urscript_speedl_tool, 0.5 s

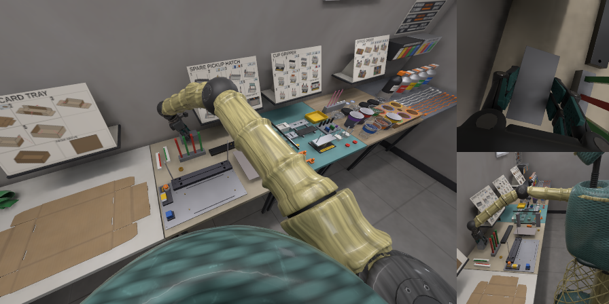R -271 679 762, 31 94 15, 43 0 -91, 57. Base. Head -11 48. Camera 759, 0 75 67, 100 0 0

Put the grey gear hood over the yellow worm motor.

speedl(in_tool([0.037, 0.044, -0.222, 0.12, -0.08, -0.44]), a=5)
rq_move(150)
set_base([0.000, 0.000, 0.000])
set_head([0.00, 0.00])
